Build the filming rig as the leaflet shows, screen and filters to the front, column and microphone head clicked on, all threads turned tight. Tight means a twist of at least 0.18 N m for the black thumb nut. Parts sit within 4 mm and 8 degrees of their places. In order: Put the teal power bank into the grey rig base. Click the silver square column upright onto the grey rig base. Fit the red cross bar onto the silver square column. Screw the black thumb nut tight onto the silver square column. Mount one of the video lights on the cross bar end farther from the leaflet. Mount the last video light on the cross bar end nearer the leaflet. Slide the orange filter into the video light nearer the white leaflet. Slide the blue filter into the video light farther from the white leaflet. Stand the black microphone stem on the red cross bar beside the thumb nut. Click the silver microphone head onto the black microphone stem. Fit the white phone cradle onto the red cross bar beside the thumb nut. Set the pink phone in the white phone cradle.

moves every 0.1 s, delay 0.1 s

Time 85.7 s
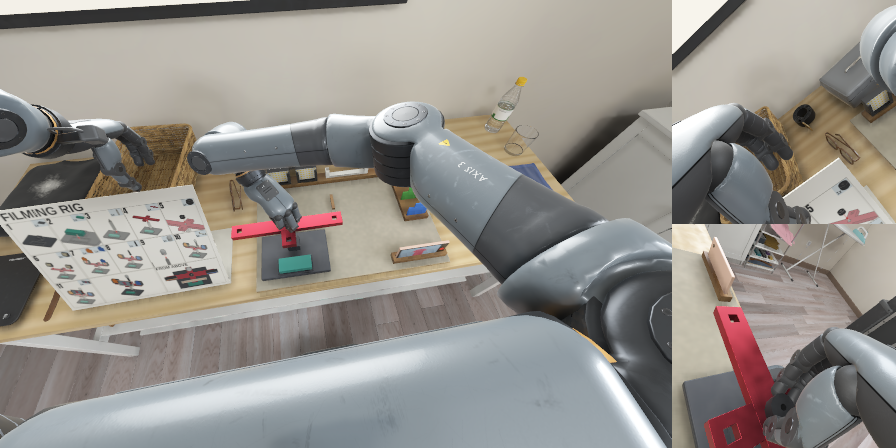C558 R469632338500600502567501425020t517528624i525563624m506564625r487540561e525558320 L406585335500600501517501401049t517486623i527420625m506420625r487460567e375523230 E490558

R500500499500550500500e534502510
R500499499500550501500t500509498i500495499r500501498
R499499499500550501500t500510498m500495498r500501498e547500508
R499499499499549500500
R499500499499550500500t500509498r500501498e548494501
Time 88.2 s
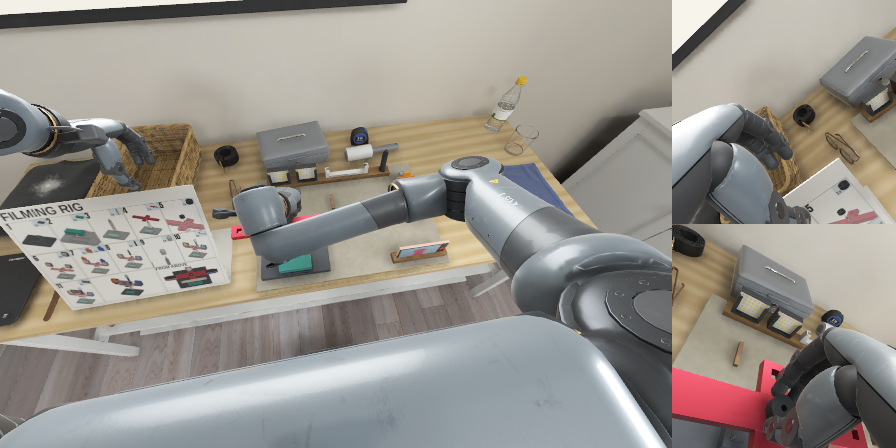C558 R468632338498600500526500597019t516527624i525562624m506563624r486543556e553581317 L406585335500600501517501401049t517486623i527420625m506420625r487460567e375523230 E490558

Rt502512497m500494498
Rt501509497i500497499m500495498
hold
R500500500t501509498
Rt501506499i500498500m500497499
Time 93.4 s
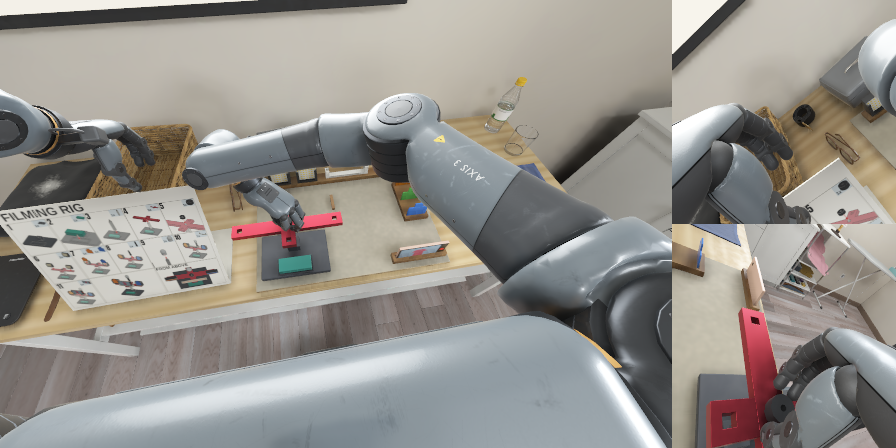C558 R469633338500600501588500453031t517523624i526571624m506570625r487541566e522555319 L406586335500600501517501401049t517486623i527420625m506420625r487460567e375523230 E490558

Rt500504500i500496500m500495500
Rt500504500i500496500m500495500
Rt500499500i500496500m500495500
Ri500496500m500499500
R500500500i500496500
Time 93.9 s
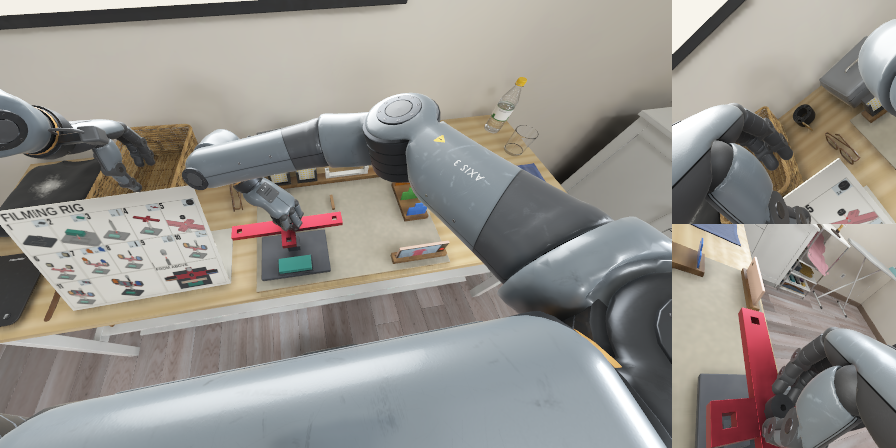C558 R469632338500600501588500453023t517525624i525565624m506564625r487541566e522555319 L406586335500600501517501401049t517486623i527420625m506420625r487460567e375523230 E490558

Ri500496500
Ri500495500
Rt500505499i500499499m500497499
Rt500509498i500497498m500495498r500500497
Rt501512497i500496498m500493497
Rt501509498m500495498r500500497
Rr500500497
R500499500500501500500r500500497
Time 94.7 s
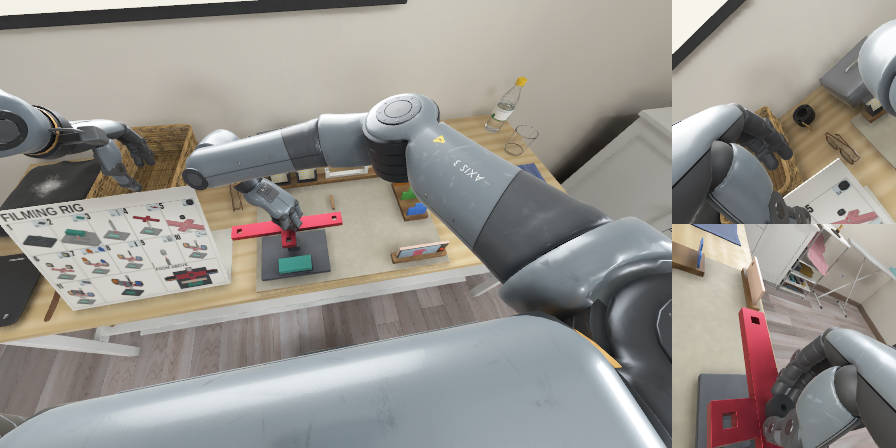C558 R469633338500600501588500453020t517527623i525562624m506564624r487541563e522555319 L406586335500600501517501401049t517486623i527420625m506420625r487460567e375523230 E490558

R500499500500518501500
R500500499500540501500r500500497
R500500499500551500500e517504506
R500500499500553500500r500501497
R500500499500553500500m500494498e535501511
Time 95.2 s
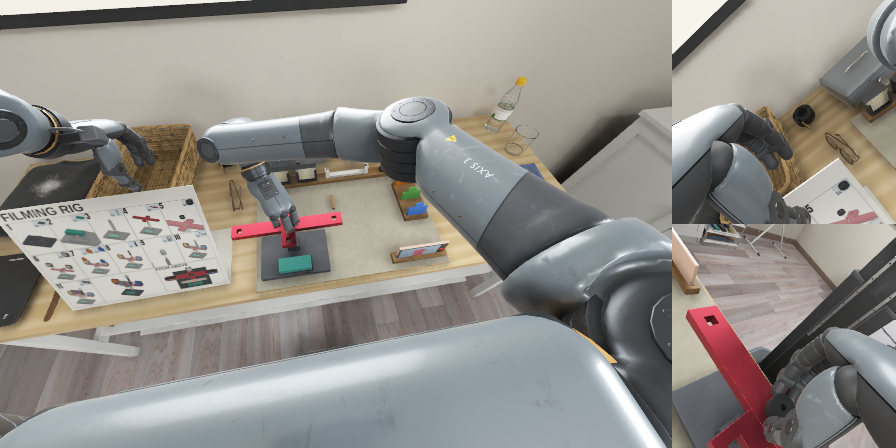C558 R469632338500600502555501416020t517527623i525563624m506564625r487541559e526557320 L406586335500600501517501401049t517486623i527420625m506420625r487460567e375523230 E490558

R500499499500554501500t501510498i500495499r500501498
R500499499500553501500t501511498i500494499m500493498r500501499e550497509
R499499500499553501500t501512497r500501499
R499500500499553501500e550490502
R499500500500553501500m500493497
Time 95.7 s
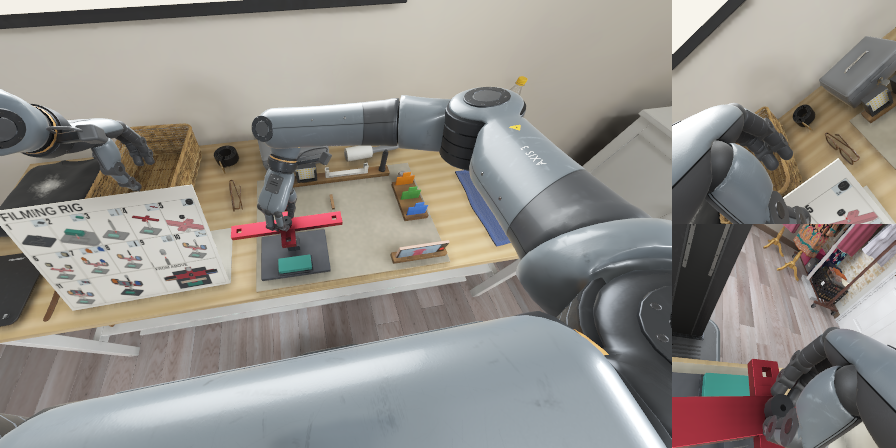C558 R468632338501600501448501414019t517527623i525562625m506564625r486543557e550556325 L406585335500600501517501401049t517486623i527420625m506420625r487460567e375523229 E490558

R499500500500547500500
R499500500500540500500e521470499
R499500501501537500500
R499500501500530501500e498461499
R500500501500523501500e494467498
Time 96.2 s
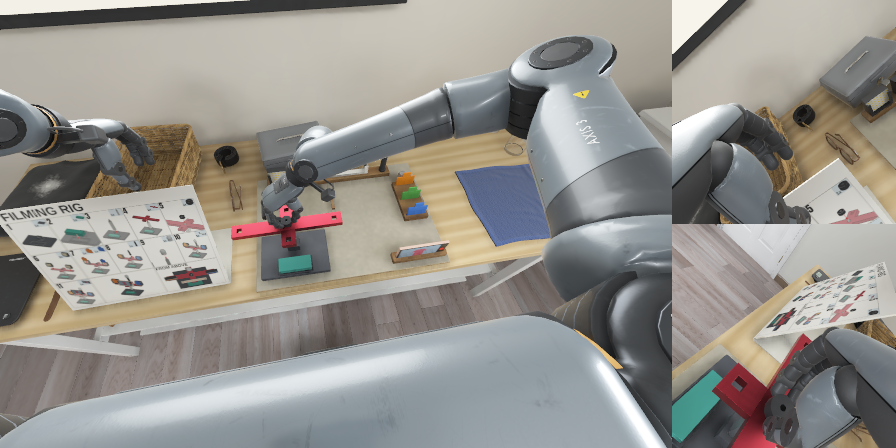C558 R468632338501600501402501478019t517527623i525562625m506563624r486543556e565542325 L406585335500600501517501401049t517486623i527420625m506420625r487460567e375523230 E490558

R500500501500520500500t500510498i500496498m500495498e501485498
R499500499499519501500t500508498e514513499
R499499499500519501500i500497499 Le500499500
R499499501500516501500t501509498
R499499501500509501500t502511497i500496499
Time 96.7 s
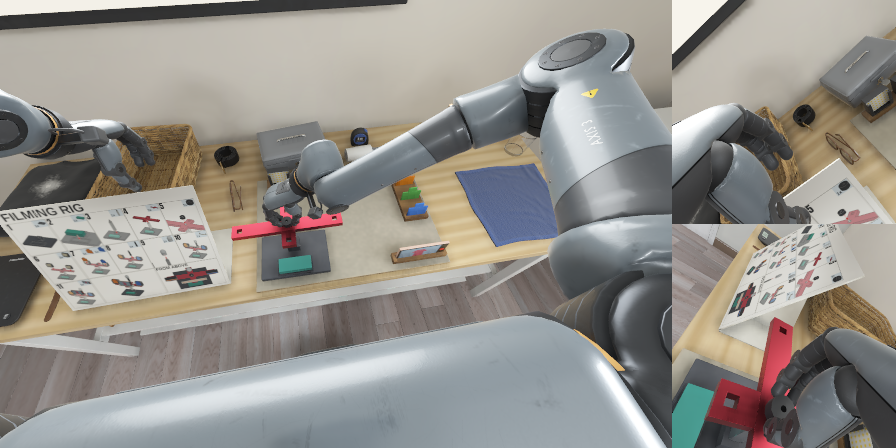C558 R468632337500600500401500515020t516527623i525562624m506564625r486543556e569540324 L406586335500600500517500401049t517486623i527420625m506420625r487460567e375523229 E490558

Rt501509498i500496499
Rt501508498i500497499
Rt501509498i500497499
Rt501505499i500498500m500497499
R500499500t500501500i500500501m500499500
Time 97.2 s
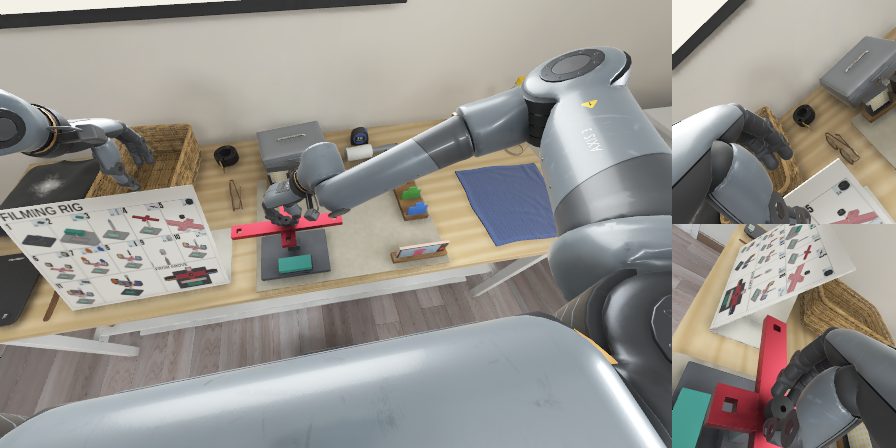C558 R468632337500600500402500519020t516526623i525562624m506563624r486543556e571544323 L406585335500600501517501401049t517486623i527420625m506420625r487460567e375523229 E490558

Rt500499500i500501500m500501500
Rt500499500i500502500m500502500
Rt500498500i500503500m500503500
Rt500498500i500503500m500503500
Rt500494500i501508500m500508500r500499503
Rt500495500i501508500r500498506
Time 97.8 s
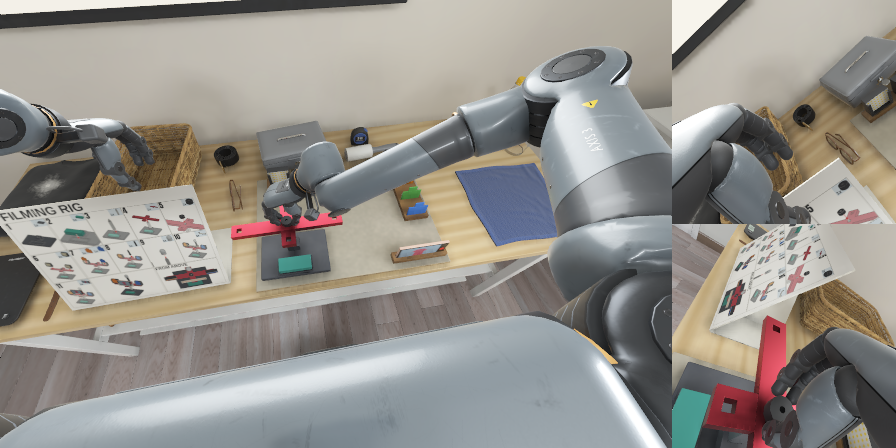C558 R467632337500600500402500519026t516523624i525565625m506567625r486543556e571544323 L406585335500600501517501401049t517486623i527420625m506420625r487460567e375523230 E490558

Rt500498500m500505500r500498508
Rr500499506
Rr500500504
hold
R500500500500496500500r500500502
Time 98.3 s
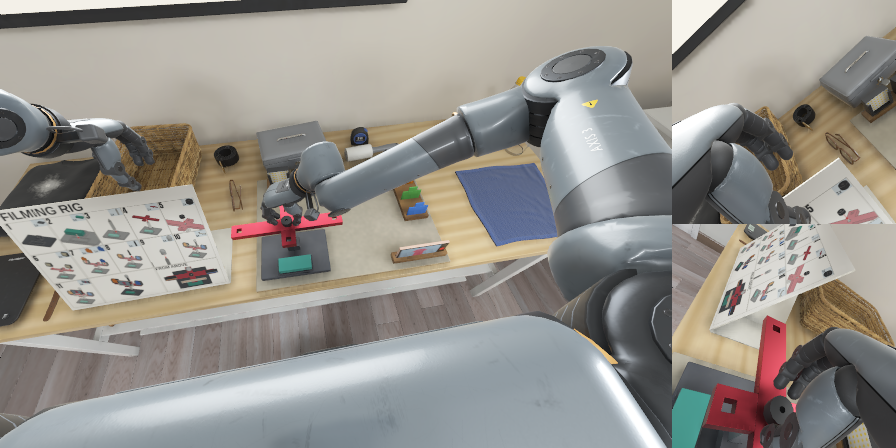C558 R468632337500600500402500519037t516520624i526573625m506573625r487541565e571544323 L406585335500600501517501401049t517486623i527420625m506420625r487460567e375523229 E490558

R500500499500489499500
R500500499500484499500
R501500501500482500500e476472502
R501500502501482500500e489492501
R500500499500481500500e504517501
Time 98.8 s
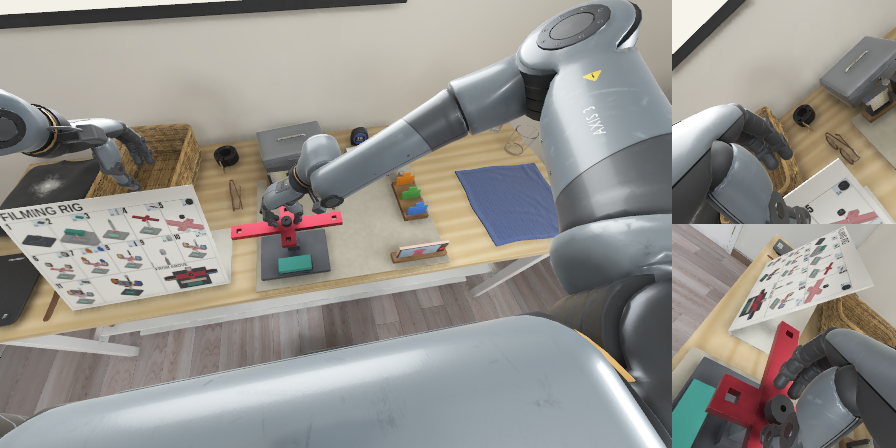C558 R468632338500600500400500498036t516520624i526573625m506573625r487541567e564534324 L406585335500600501517501401049t517486623i527420625m506420625r487460567e375523230 E490558

R501500498500474499500e510543501 Le500500500
R502500500500466499500
R502500500499461500500
R500499500499455500500
R500500500500451500500
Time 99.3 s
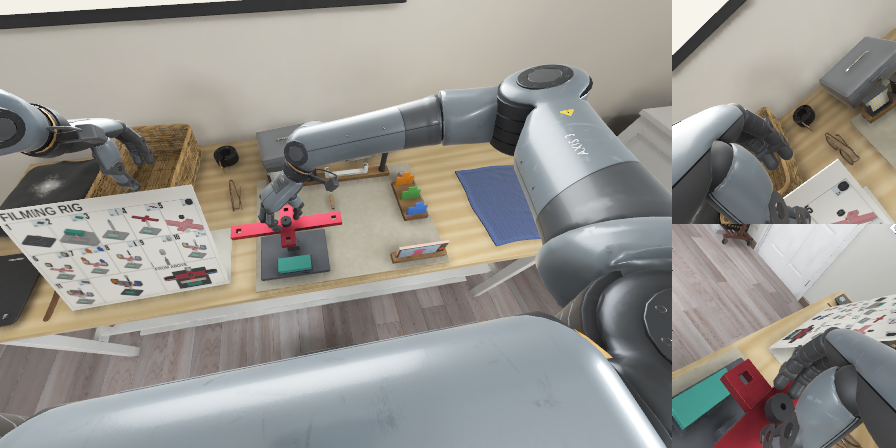C558 R468632337501600501416501446036t516520624i526573625m506573625r487541567e563551325 L406585335500600501517501401049t517486623i527420625m506420625r487460567e375523229 E490558

R500500500501449500500e454511500
R500500500501449499500
R500500501501449499500
R501501501501449499500e451495492
R500500502501449499500
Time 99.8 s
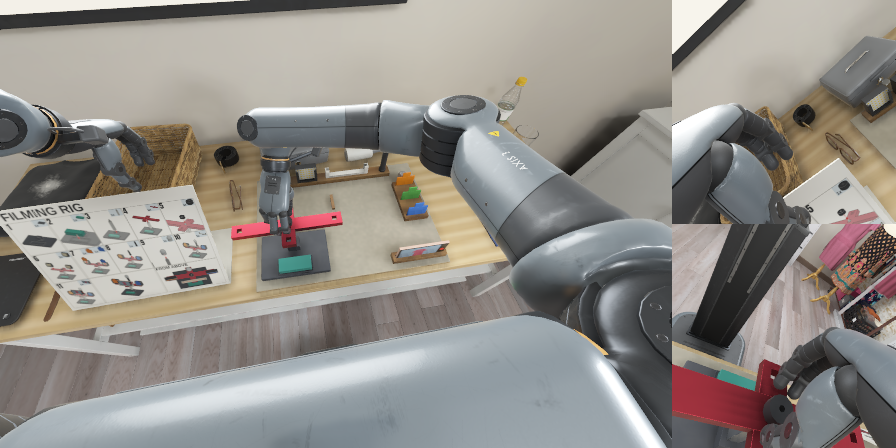C558 R468632337499600500495500400036t516520624i526573625m506573625r487541567e540559324 L406585335500600501517501401049t517486623i527420625m506420625r487460567e375523230 E490558

R500500502502449499500e463494490
R500500502502448499500
R501499503502448499500
R500500502502449499500e489489496
R500500501502456500500
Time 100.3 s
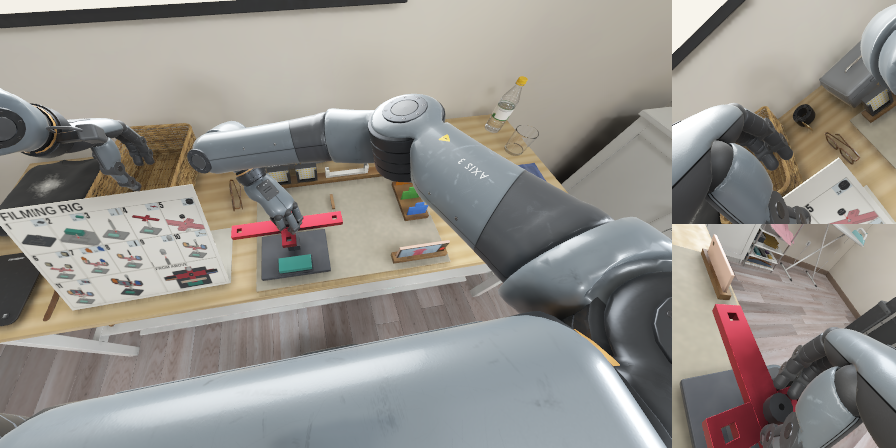C558 R469632338499600500580501440036t516520624i526573625m506573625r487541567e523555319 L406585335500600501517501401049t517486623i527420625m506420625r487460567e376523230 E490558

R500500501501475500500
R500500501
hold
hold
Rt500504500i500496500m500496500
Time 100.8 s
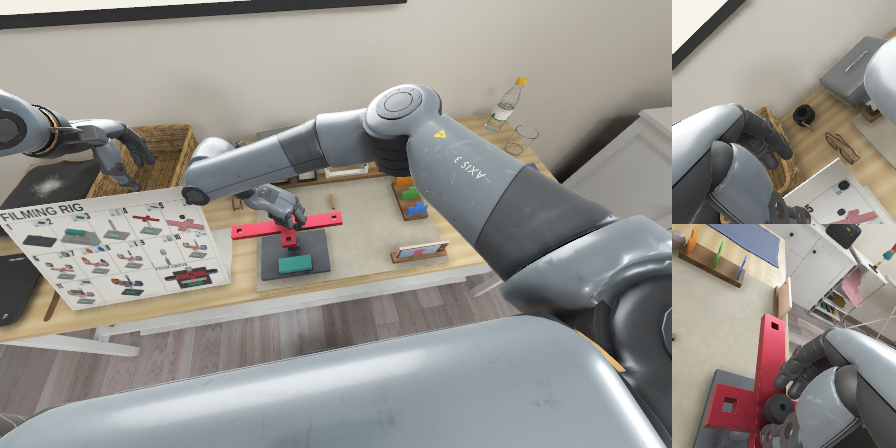C558 R468632338499600501597501477036t516520624i526573625m506573625r487541567e522553319 L406585335500600501517501401049t517486623i527420625m506420625r487460567e375523230 E490558

Rt500505500i499495500m500495500
Rt500505500i499495500m500495500
Rt500504500i499494500m500494500
Rt500504500i499494500m500494500
Rt500504500i499494500m500494500
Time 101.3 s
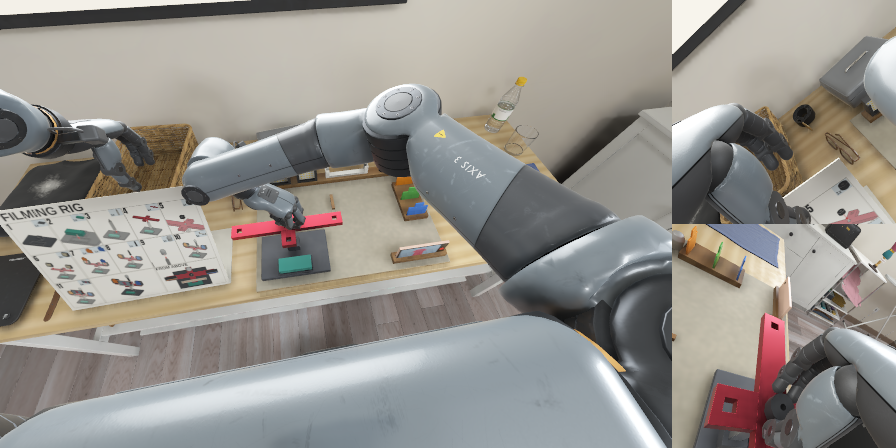C558 R468632338499600501597501477025t517525624i525567625m506567625r487541567e522553319 L406585335500600501517501401049t517486623i527420625m506420625r487460567e375523230 E490558

Rt500499500i499494500m500499500
Rt501504499i500498499m500497499
Rt501509497i500496498m500495497r500500497
Rt501513497i500495498m500494497
Rt501509498i500496499m500496498r500500497
Rr500500497
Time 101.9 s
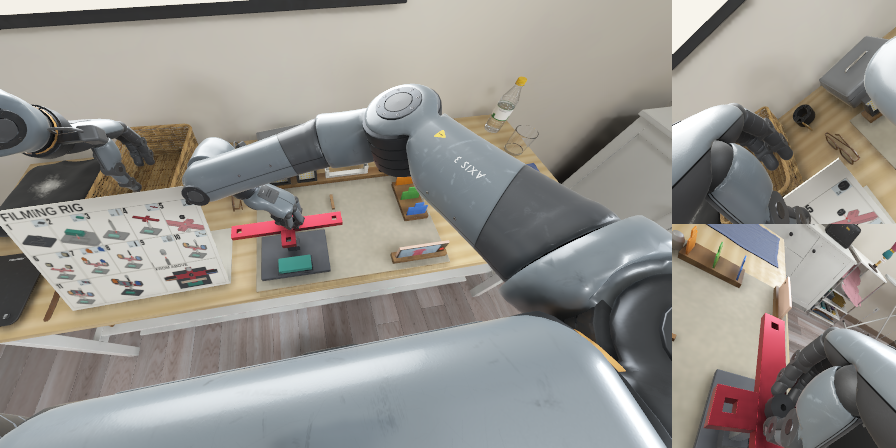C558 R468632338499600501597501477020t517527623i525563625m506564625r487541565e522553319 L406585335500600501517501401049t517486623i527420625m506420625r487460567e375523230 E490558

R500499500500506500500i500495498m500495498r500500497
R501500500500525500500r500500497
R501500499500542500500t501509498r500500497
R500500499500548500500e508506502
R500500499500549500500t501511498i500494499m500494498r500501497
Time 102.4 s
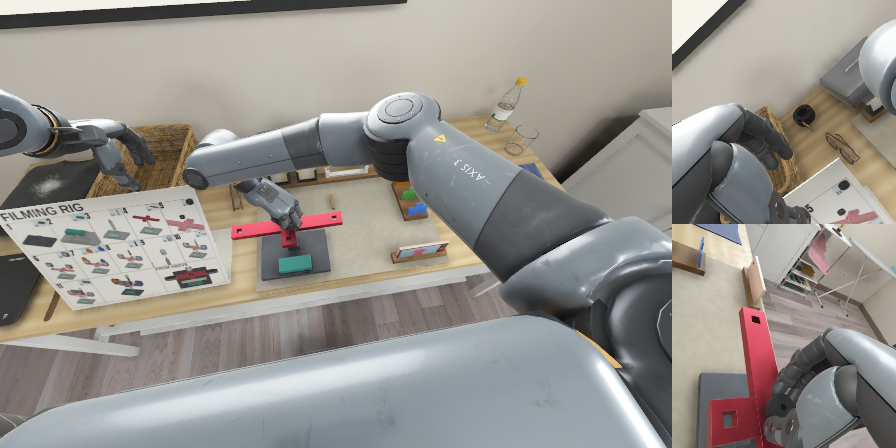C558 R469632338500600502583501445020t517528623i525563624m506564624r487541560e523555319 L406585335500600501517501401049t517486623i527420625m506420625r487460567e375523230 E490558

R500499499500549500500t501512497
R500499499500548501500r500501498e532501510
R500500499500549501500r500501499
R500500499499549500500r500501499e542497509
R500500499499549500500
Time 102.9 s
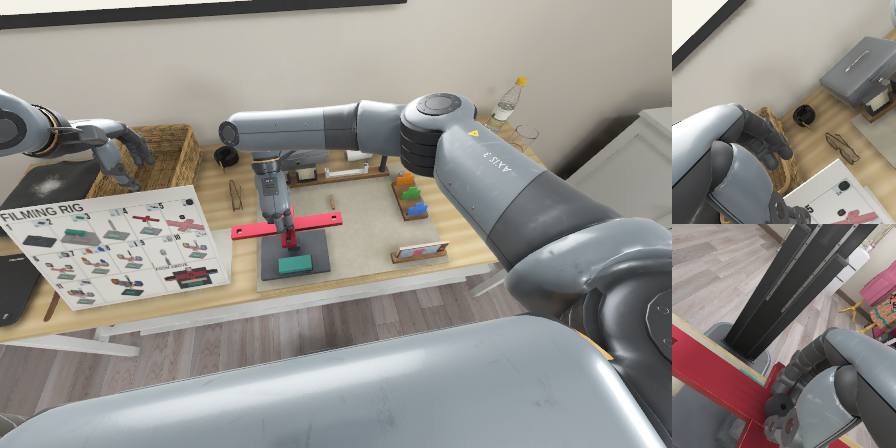C558 R469633338500600502505502400019t517528623i525563625m506564625r487542557e537557323 L406585335500600501517501401049t517486623i527420625m506420625r487460567e375523229 E490558

R499500499500549500500e547492504
R499500499500549501500
R499500499500548501500e541482499
R499500500500546501500
R498500501500542500500
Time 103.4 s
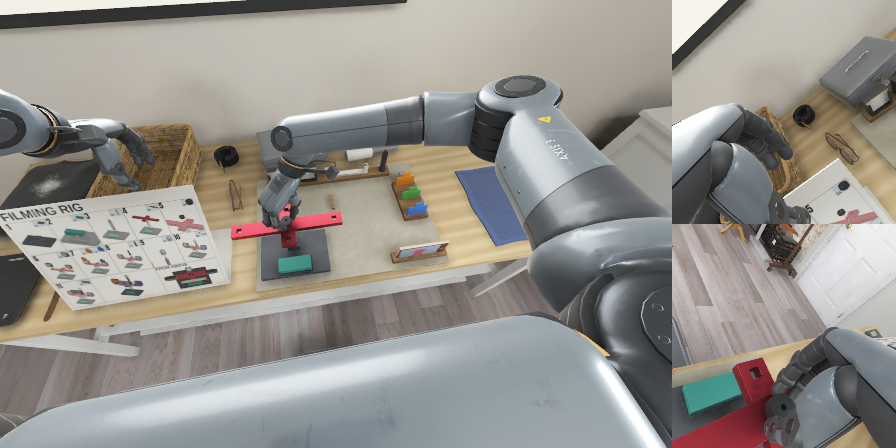C558 R468632337501600501422501437019t516528623i525563625m506564625r486543557e560551325 L406585335500600501517501401049t517486623i527420625m506420625r487460567e375523229 E490558

R498500500500533500500e503463499
R499500500500524501500
R499500501500519501500
R499499501500517500500e496481498
R498499499500517500500e511507499
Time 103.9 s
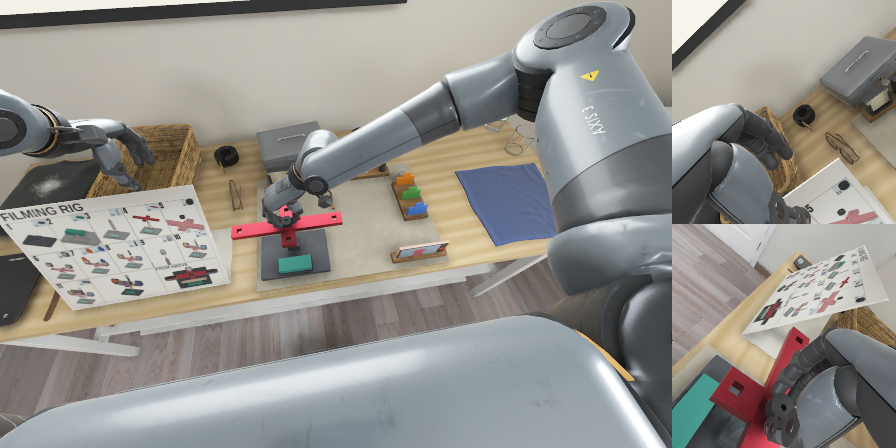C558 R468632338500600500401500490019t516528623i525563625m506564625r486543557e563534325 L406585335500600501517501401049t517486623i527420625m506420625r487460567e375523230 E490558

R498499499499521501500
R498499500500528501500
R498499500501534501500
R498498501501527501500t504513497
R498498501500512501500
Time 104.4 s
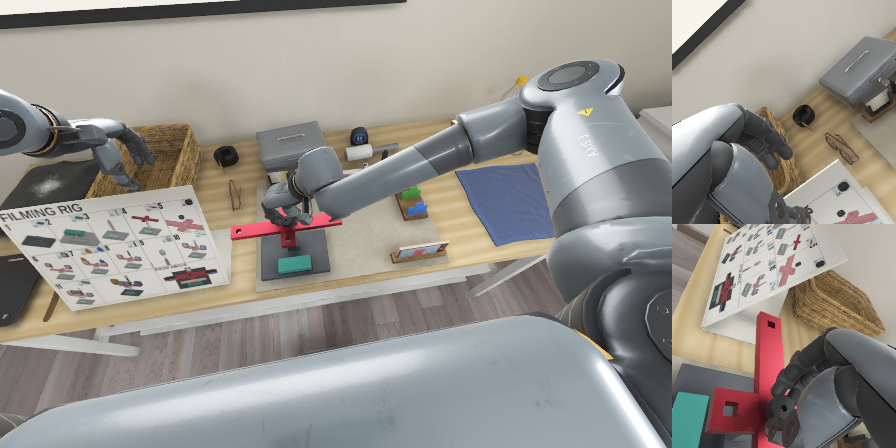C558 R467632337500600500406500535019t515527623i525562625m506564625r486543557e573550322 L406585335500600500517500401049t517486623i527420625m506420625r487460567e375523229 E490558

R498499500500503500500
hold
R499498500t503512497
Rt501506499i500498499m500498499
Rt500499500i500500499m500501500
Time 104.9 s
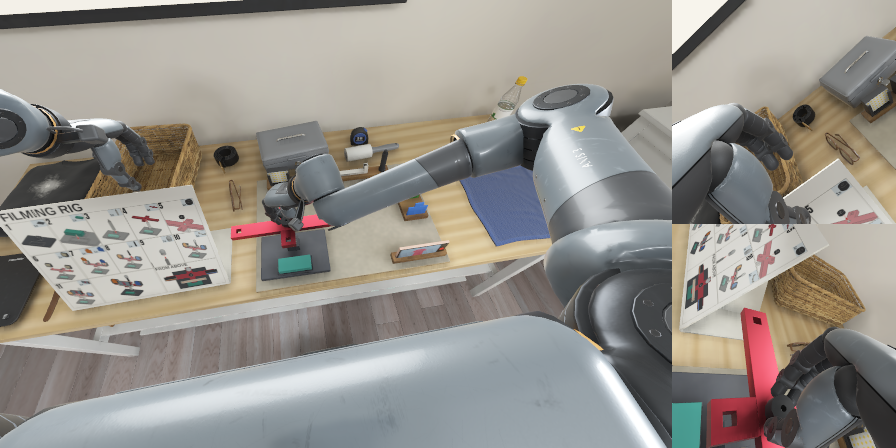C558 R467632337500600500411500545020t516527623i525562625m506564625r486543557e574554322 L406585335500600501517501401049t517486623i527420625m506420625r487460567e375523229 E490558

Ri500501500
R499499500t500499500i500502500m500502500
Rt500499500i500503501m500502500
Rt500497500i500504500m500504500
Rt501494500i501509500m500507500r500499504
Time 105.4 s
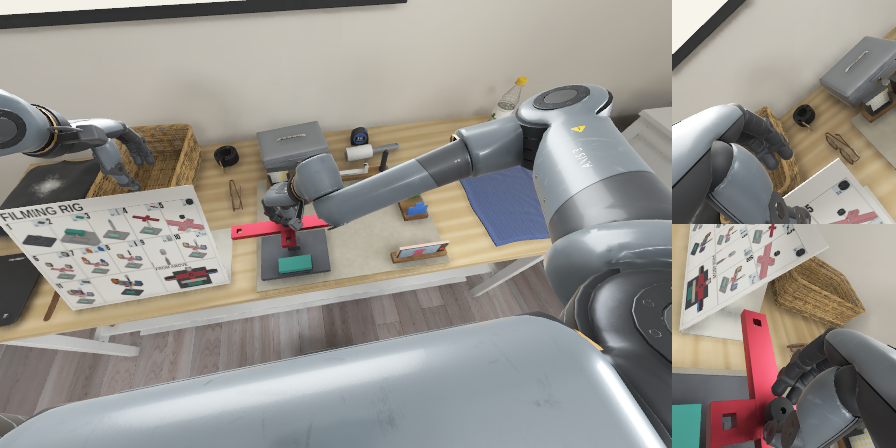C558 R467632337500600500411500545025t516524624i525564625m506566625r486543557e574554322 L406585335500600501517501401049t517486623i527420625m506420625r487460567e375523230 E490558

Rt501494500r500499505
Rt501498500r500500506
Rr500499505
Rt500502500r500499505
hold
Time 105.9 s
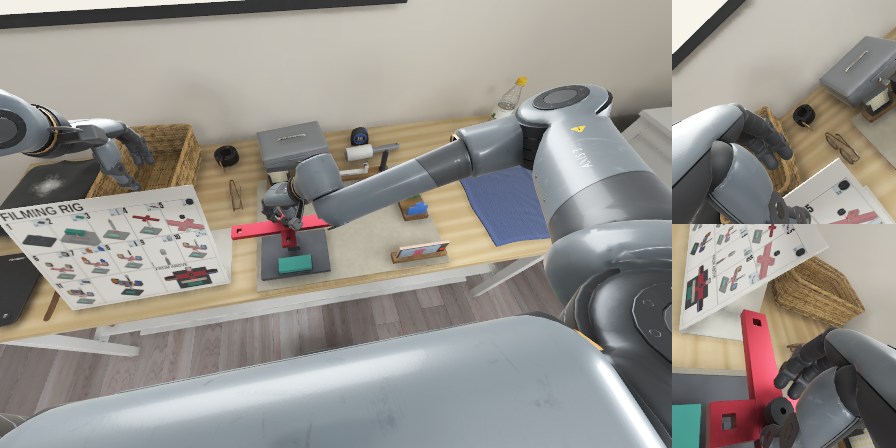C558 R467632337500600500411500545037t517519624i526573625m506573625r487541564e574554322 L406585335500600501517501401049t517486623i527420625m506420625r487460567e375523230 E490558

R501500500500490500500t500501500
R501501499500475500500
R502501499500468499500
R502500501500472500500
R501499502500479500500e469459503
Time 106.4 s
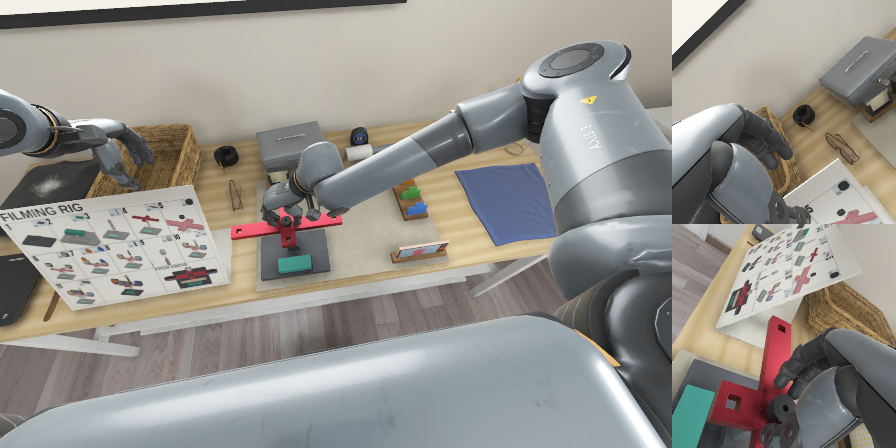C558 R468632337500600500401500510036t517520624i526573625m506573625r487541566e570543324 L406585335500600501517501401049t517486623i527420625m506420625r487460567e375523229 E490558

R500499502500482499500e480479501
R500499500500482500500e496504501
R501500497500481500500
R502500499500476499500
R501500500500466499500
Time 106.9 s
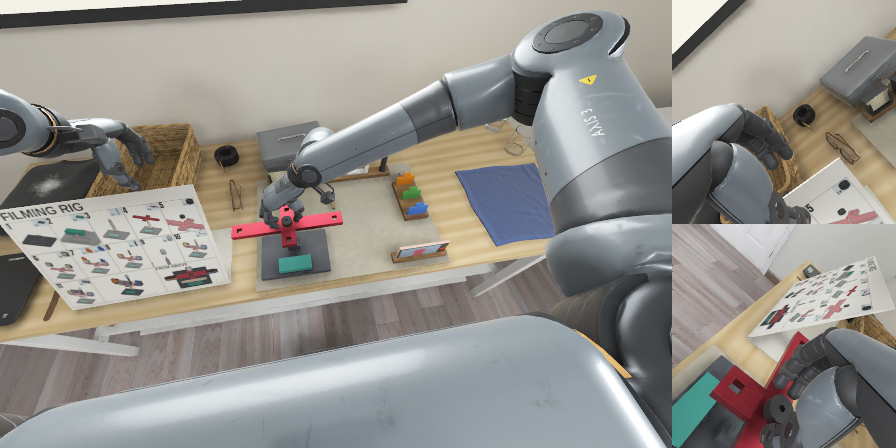C558 R468632338501600501403501474036t517521624i526573625m506573625r487541566e564537325 L406585335500600501517501401049t517486623i527420625m506420625r487460567e375523230 E490558

R500500500500458500500e484532502
R500500500499454500500
R500500500500452500500e461518501
R501500500500450500500
R501500500501450499500
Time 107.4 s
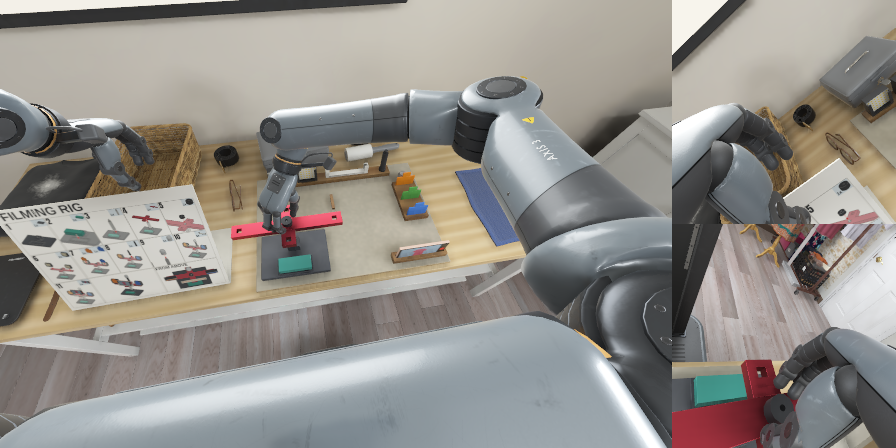C558 R468632337500600501454501411036t517521624i526573625m506573625r487541566e553553325 L406585335500600501517501401049t517486623i527420625m506420625r487460567e375523229 E490558

R501501500501451499500e451504494
R500501502501451499500
R500500502501450499500
R500500502502451499500e468497489
R501500502502451499500
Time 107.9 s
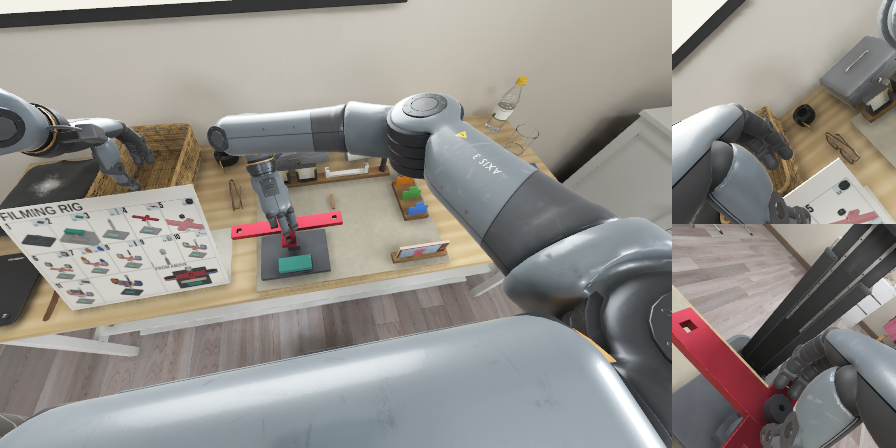C558 R469632337499600500545500410036t517521624i526573625m506573625r487541566e530556322 L406585335500600501517501401049t517486623i527420625m506420625r487460567e376523229 E490558

R501500502502450499500e481493494
R500500502502450500500
R499499502502457500500
R500500500501476499500
hold
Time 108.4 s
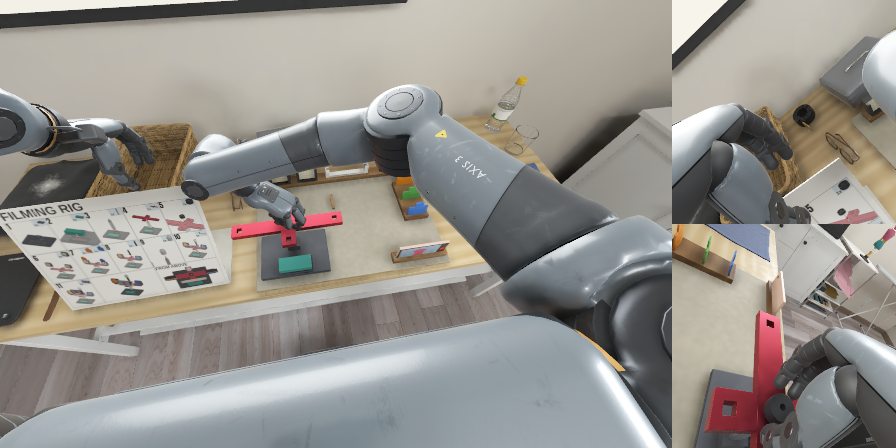C558 R468632338499600501597501475036t517521624i526573625m506573625r487541566e522553319 L406585335500600501517501401049t517486623i527420625m506420625r487460567e375523230 E490558

hold
Rt500501500i500499500m500499500
Rt500505500i500495500m500495500
hold
Rt500505500i500495500m500495500
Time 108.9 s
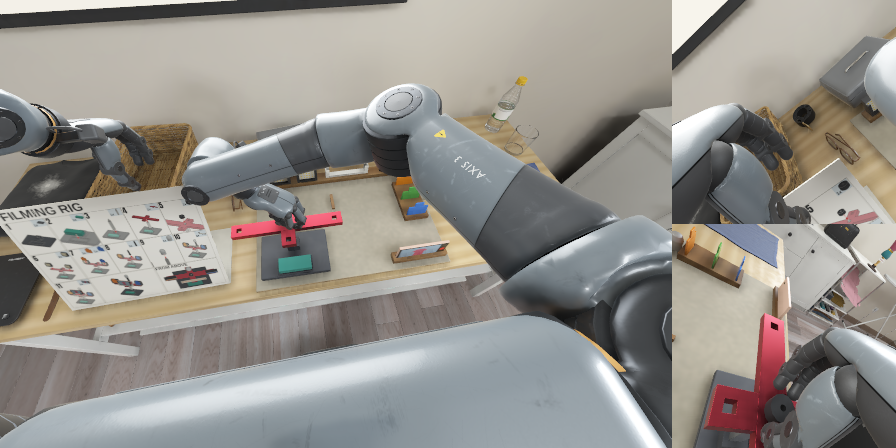C558 R469632338500600501597501477034t517522624i526572625m506572625r487541566e522553319 L406585335500600501517501401049t517486623i527420625m506420625r487460567e375523229 E490558

Rt500504500i500495500m500495500
Rt500501500i500495500m500495500
Rt500499500i500495500m500495500
Ri500495500m500494500
R500500500i500495500m500500499
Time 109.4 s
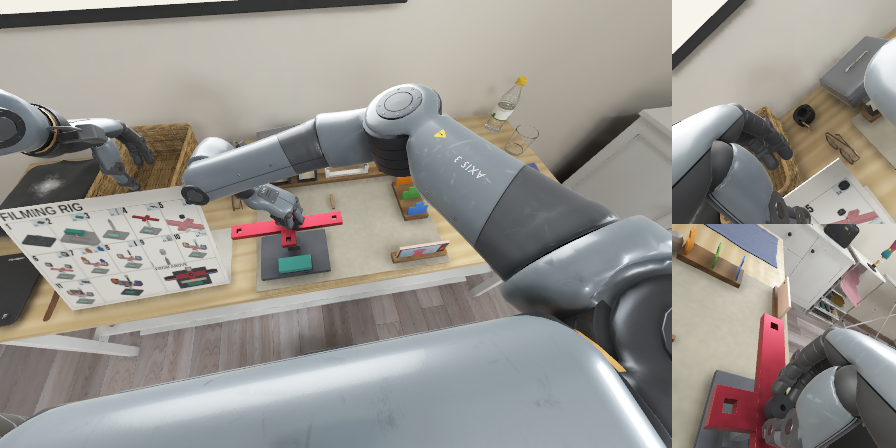C558 R469632338500600502597501477023t517525624i525564625m506564625r487541566e522553319 L406585335500600501517501401049t517486623i527420625m506420625r487460567e375523229 E490558

Rt500505499i500499500m500498499
Rt501510498i500498499m500496498r500500499
Rt501513497i500496498m500494498r500500497
Rt501510498
Rr500500497
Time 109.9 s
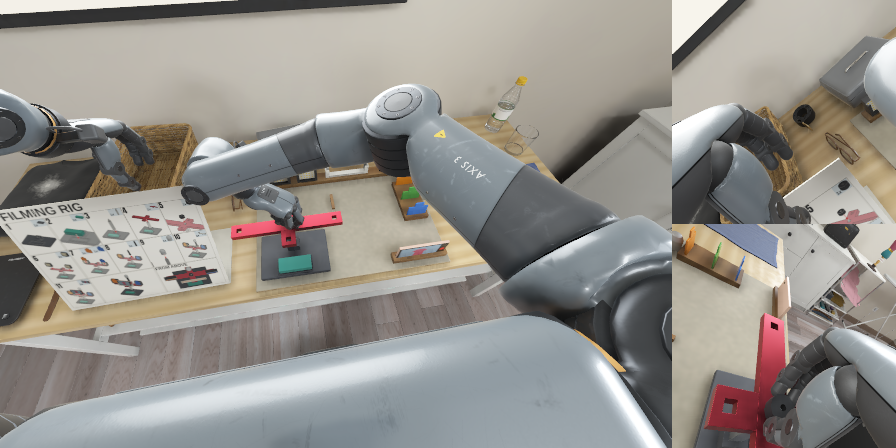C558 R468632338500600502597501476020t517527623i525563625m506564625r487541564e522553319 L406585335500600501517501401049t517486623i527420625m506420625r487460567e375523229 E490558

Rm500494498r500500497
R500499500500515501500e499500500
R500500500500535501500r500500497
R500500499500546500500
R500500499500549500500t501511498i500494499m500493498r500501497e510507504
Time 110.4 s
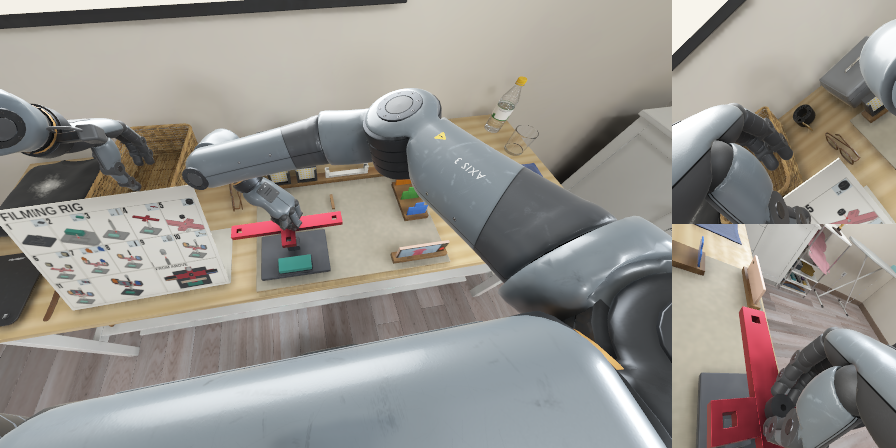C558 R469632338499600502588501453020t517527623i525562624m506564625r487541561e522554319 L406585335500600501517501401049t517486623i527420625m506420625r487460567e375523230 E490558

R500500499500549500500
R500500499500549501500t501509498i500495499m500494498r500501498e527501510
R500500499500549501500t501511497i500494498m500493497r500501498
R500500500499549500500t501512497e541499509
R499500500499549500500t501513497m500492497r500501499
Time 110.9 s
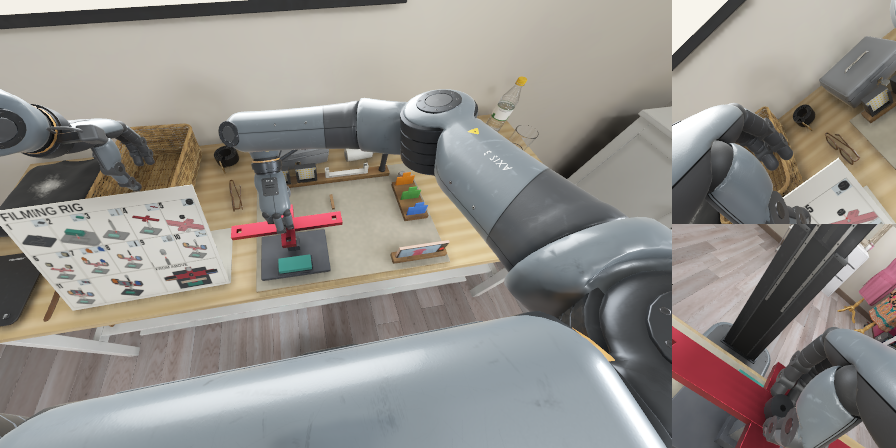C558 R469632338501600502514502401019t517527624i525562625m506563625r487542557e534556323 L406585335500600501517501401049t517486623i527420625m506420625r487460567e375523230 E490558

R499500500500549501500e546493506
R500500500500549501500
R499500500500549500500m500493497e543485500
R499500500500547500500
R499500500501544501500e523469499
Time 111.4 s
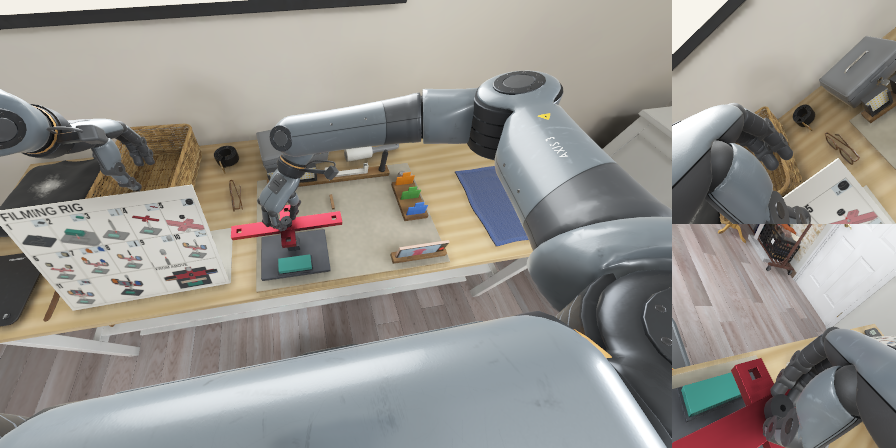C558 R468632338502600501422502438019t517527624i525562625m506563625r486543556e558551326 L406585335500600501517501401049t517486623i527420625m506420625r487460567e375523230 E490558

R499500500501537501500
R499500500500525501500
R499500500499517501500e493476499
R499500501500514500500t501509498i500496499m500495498
R499499501500514500500
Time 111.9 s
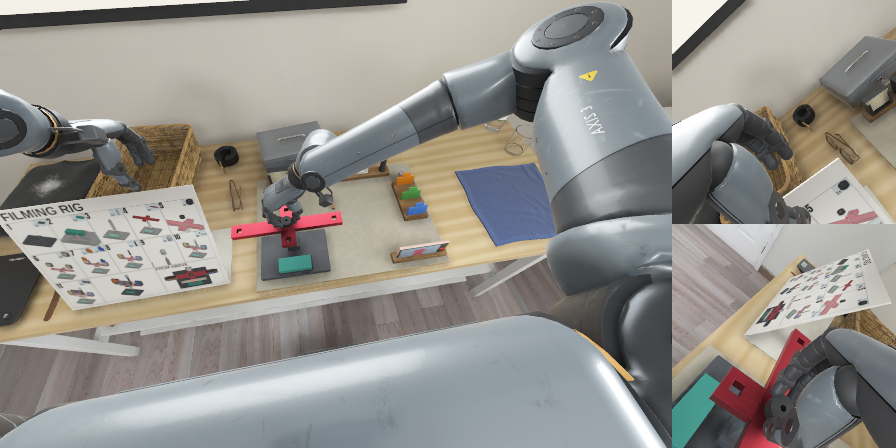C558 R468632337500600500401500486019t516527624i525562624m506563625r486543556e563535325 L406585335500600501517501401049t517486623i527420625m506420625r487460567e375523230 E490558

R500499501500514500500
R499500499499513500500
R499500498499516501500
R499499499500526501500t501511497m500494498e539556498
R499499500501536501500t503513497i500496499
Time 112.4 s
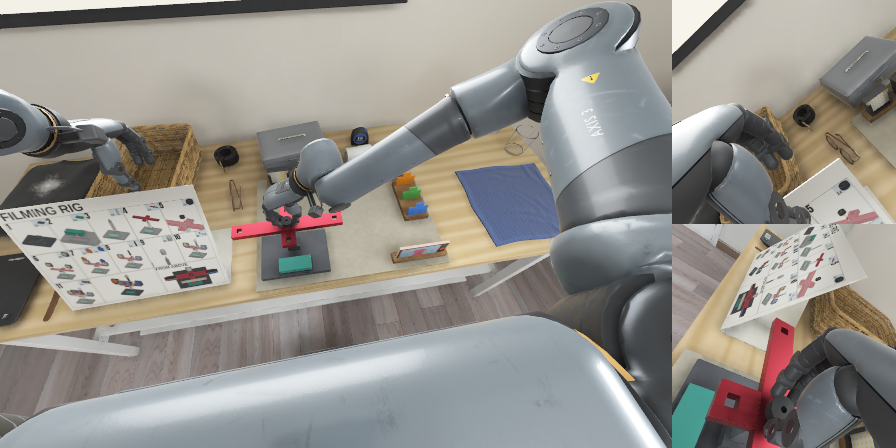C558 R468632337501600499401501515019t515526624i525561624m506563625r486543556e565535324 L406585335500600501517501401049t517486623i527420625m506420625r487460567e375523229 E490558

R499499501501528501500t503514496m500493497
R499498501500513501500t503514497i500495498
R499499500500503500500t502513497m500493497
hold
R499498500500501500500t502514497
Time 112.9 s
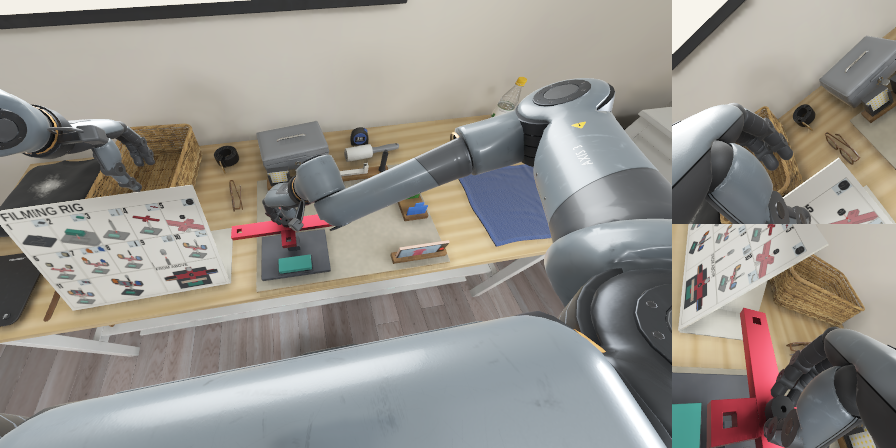C558 R468633337500600500411500546019t516527624i525561624m506563625r486543556e574552322 L406585335500600501517501401049t517486623i527420625m506420625r487460567e375523229 E490558

R500499500500515500500t502513497
R500500501500535499500t502510498i500497499m500495498
R500500501500546499500t502511497i500496499m500494498
R501500501501549500500t502512497m500493498e477530499
R501500501501549500500t502513497i500494499
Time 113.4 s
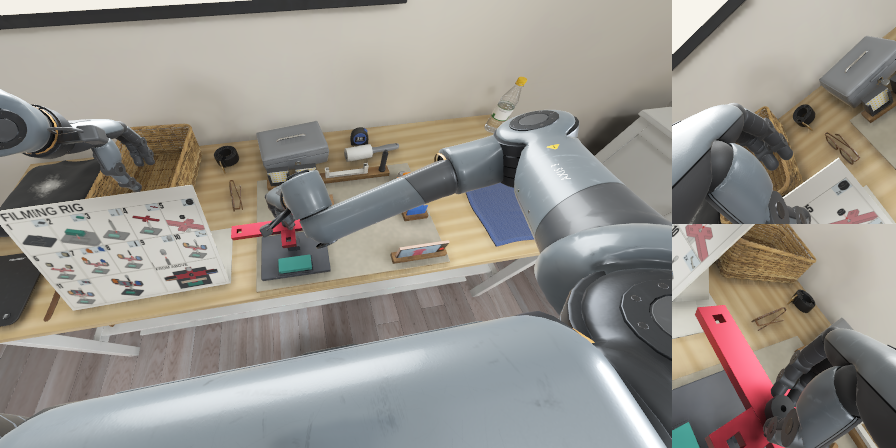C558 R467633338500600499446500584019t516527623i525562624m506563625r486543556e571562321 L406585335500600501517501401049t517486623i527420625m506420625r487460567e375523230 E490558

R500500501501549500500t502513497m500492497e463524499
R501500500500549499500
R501500500500549499500
R501500500500535499500e470516493
R501500499500514499500
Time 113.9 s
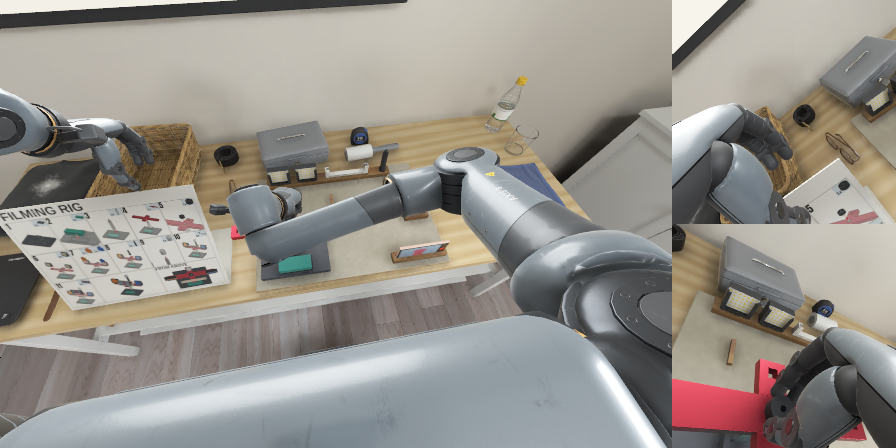C558 R468632338498600501533500595019t516527624i525561625m506563625r486543556e553576319 L406585335500600501517501401049t517486623i527420625m506420625r487460567e375523229 E490558

R500500499500503499500
Ri500495498m500493497
Rt502508498i500497499m500495498
Rt501504499i500499499m500498499
Rt499500500i500500501m500501500
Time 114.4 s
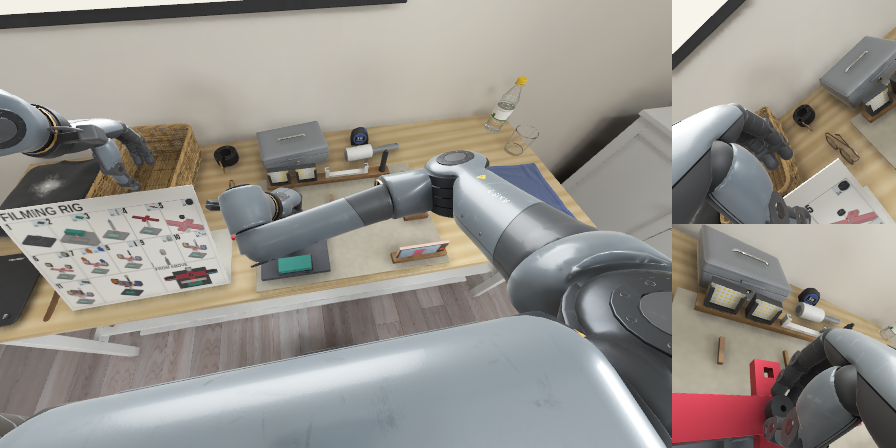C558 R468633338499600501538499592019t517527624i525562625m506563625r486543556e549577319 L406585335500600501517501401049t517486623i527420625m506420625r487460567e375523229 E490558

Rt500499500i500501500
Rt500498500i500501500m500501500
Rt500498500i500502500m500502500
Rt500496500i500504500m500504500
Rt500494500i501510500m500509500r500498504
Rt500496500m500507500r500497506
Ri501506500r500498507
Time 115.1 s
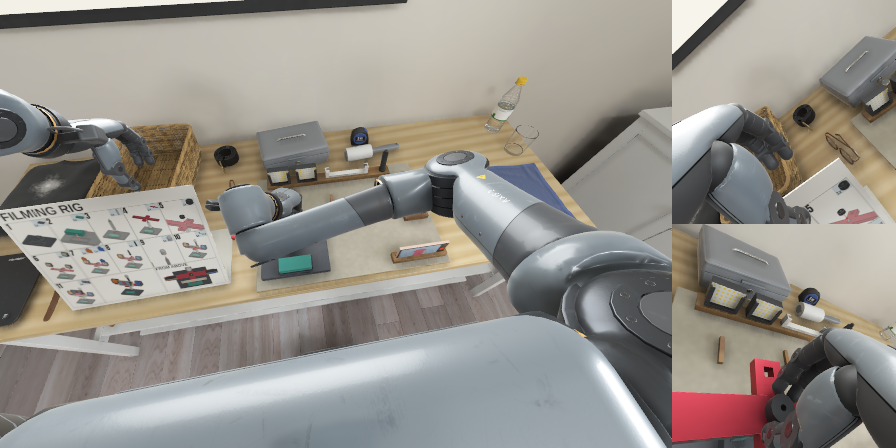C558 R468633338499600501538500592030t516522624i525567625m506569625r486542557e549577319 L406585335500600501517501401049t517486623i527420625m506420625r487460567e375523230 E490558

Rt501500500r500499506
Rm500500499r500500505
hold
hold
hold
hold
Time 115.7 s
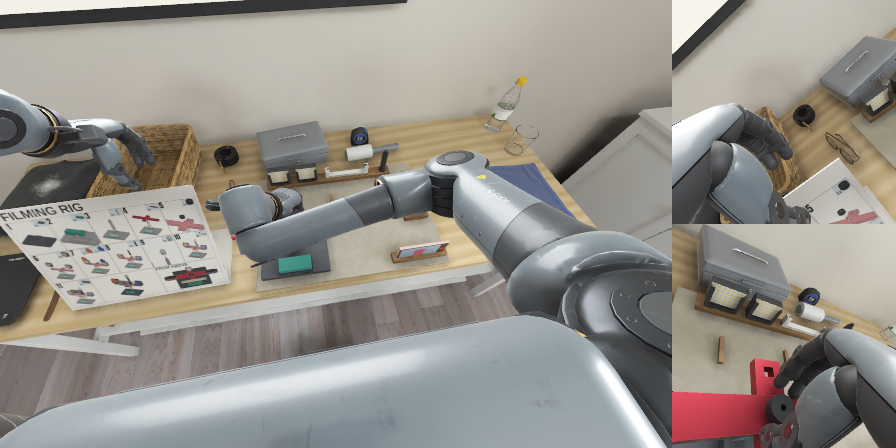C558 R468633338499600501538500592037t517520624i526573625m506573624r487540566e549577319 L406585335500600501517501401049t517486623i527420625m506420625r487460567e375523230 E490558

R501500500500499500500
R500500500500485500500
R499500500500465500500
R500499500500454500500e538475508
R501499499500450501500
R501499499499449501500e539473502
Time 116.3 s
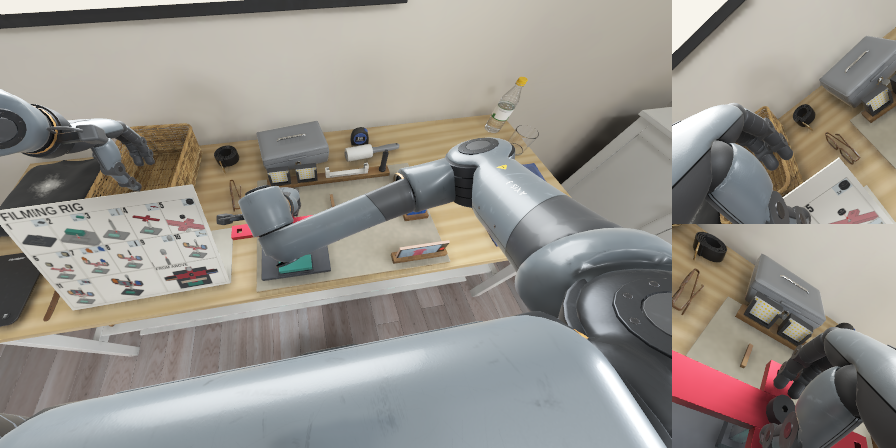C558 R468633338500600501495499600037t517520624i526573625m506573624r487540567e559571321 L406585335500600501517501401049t517486623i527420625m506420625r487460567e375523230 E490558

R500500499499450500500
R500499499500450500500e525472500
R501500499500450500500
R501499500499455501500e504461504
R500499500499464501500
